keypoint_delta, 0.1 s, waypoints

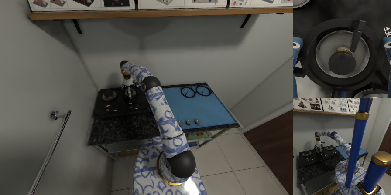R -148 632 623, 2 100 1, -79 2 -61, 142, tips 0 -82 147, 71 41 146, -70 40 147. Base. Camera 761, 0 76 65, 100 0 0

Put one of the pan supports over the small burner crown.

R501502500493501492505499506t501514504i484486505m508494503 B500500500
